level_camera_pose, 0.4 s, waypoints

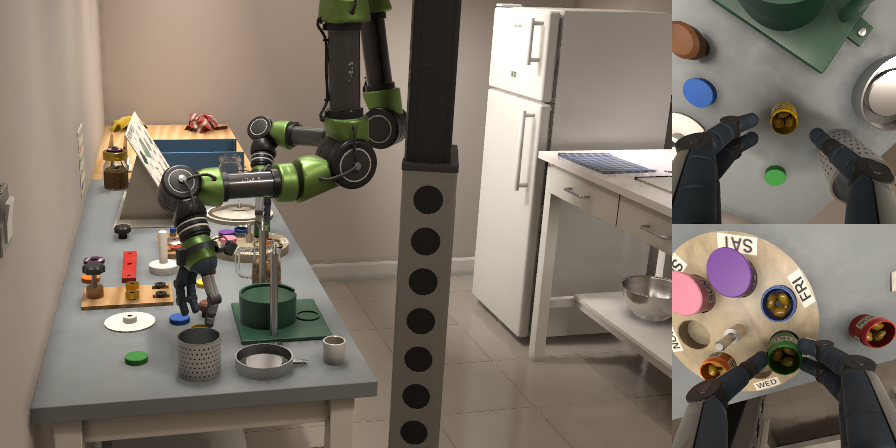R -180 603 2089, 0 100 0, 3 0 100, 30, tips 0 -25 145, 12 23 146, -12 23 146. L -240 597 1442, 0 100 0, 62 0 -79, 56, tips 0 37 145, 12 -36 147, -12 -36 147. Base. Camera 665, 1 28 96, 100 -3 0
R455651772500600500503500600030t500500500i500500500m500500500 L440649610500600500562500421056t500500500i500500500m500500500 B500500500

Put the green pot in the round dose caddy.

R455653772500600500503500600016t500515495i500488496m500488496 Lm500499500
